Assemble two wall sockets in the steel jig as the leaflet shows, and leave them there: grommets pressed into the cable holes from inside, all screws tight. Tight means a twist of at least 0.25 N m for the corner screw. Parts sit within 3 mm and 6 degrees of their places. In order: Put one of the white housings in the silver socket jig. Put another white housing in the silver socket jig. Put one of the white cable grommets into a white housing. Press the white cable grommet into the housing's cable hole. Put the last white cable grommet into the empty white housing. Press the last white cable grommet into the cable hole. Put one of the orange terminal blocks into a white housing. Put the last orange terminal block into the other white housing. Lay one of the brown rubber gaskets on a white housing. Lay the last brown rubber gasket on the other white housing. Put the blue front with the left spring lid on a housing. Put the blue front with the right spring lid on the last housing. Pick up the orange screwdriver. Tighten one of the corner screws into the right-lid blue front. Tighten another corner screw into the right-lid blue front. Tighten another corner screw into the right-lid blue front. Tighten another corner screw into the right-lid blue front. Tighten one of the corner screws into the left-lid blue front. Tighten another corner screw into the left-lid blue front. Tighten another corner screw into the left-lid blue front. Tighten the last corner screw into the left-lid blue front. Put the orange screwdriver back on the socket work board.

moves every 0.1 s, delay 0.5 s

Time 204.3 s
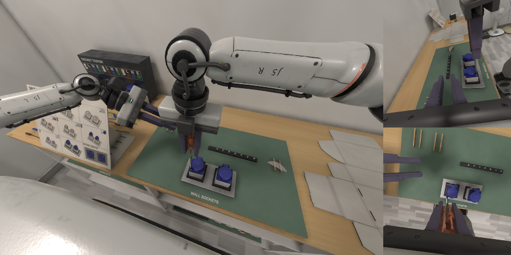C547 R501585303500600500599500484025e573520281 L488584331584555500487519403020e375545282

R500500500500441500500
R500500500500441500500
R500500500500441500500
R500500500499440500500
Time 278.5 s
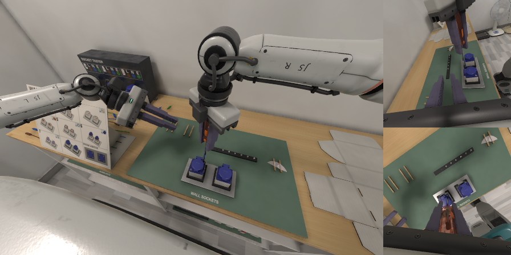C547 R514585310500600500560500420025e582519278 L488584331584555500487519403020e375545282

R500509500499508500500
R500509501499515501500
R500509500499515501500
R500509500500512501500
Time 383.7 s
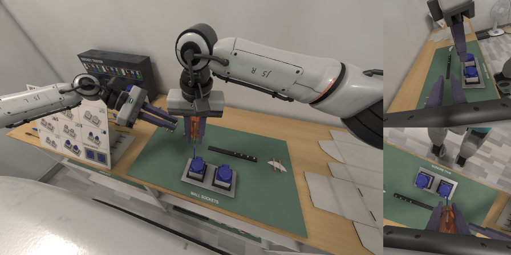C547 R504585313500600500400500496025e572529283 L488584331584555500487519403020e375545282

R501507501500559499500
R501507501500561499500
R501507501500561499500
R501507501500562499500
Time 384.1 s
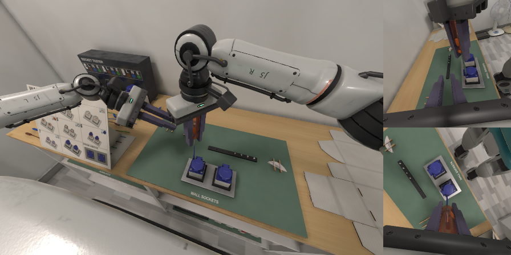C547 R504585313500600500415500448025e572530283 L488584331584555500487519403020e375545282

R501507501500562500500
R501507500500561500500
R501507500500561500500
R500507500500562499500
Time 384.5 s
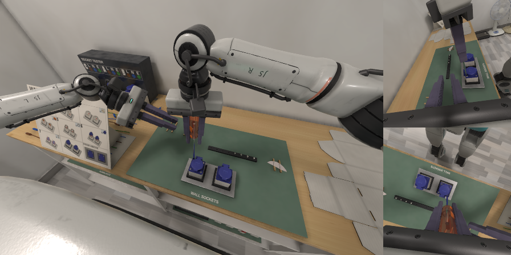C547 R504585314501600500403501522025e571529283 L488584331584555500487519403020e375545282

R500507500500562499500
R500507500500562500500e503505500
R500507500500562500500e503504500
R500507500500562500500
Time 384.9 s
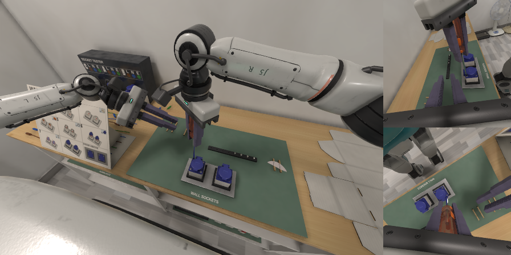C547 R504585314501600499457501590025e571527283 L488584331584555500487519403020e375545282

R499507500500561499500
R499507500501561499500
R499507500501562500500
R500507501501562500500
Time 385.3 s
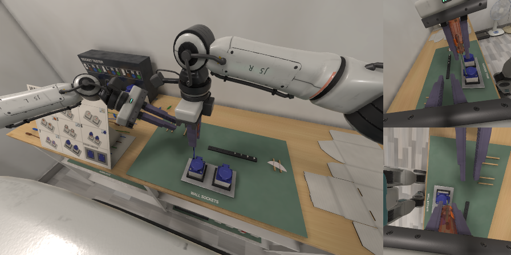C547 R504585313501600499544501590025e571527283 L488584331584555500487519403020e375545282

R499507501500562500500
R499507501500562499500
R499507501501561499500
R500507501501557500500
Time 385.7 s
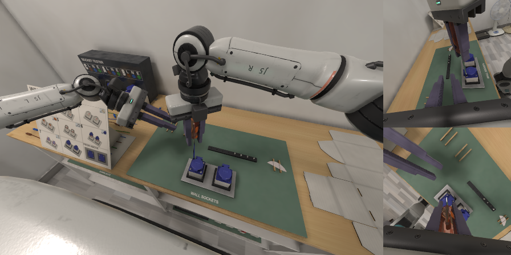C547 R504586313501600499598499522025e571525283 L488584331584555500487519403020e375545282

R500507501500537500500
hold
R500507501500504500500
hold
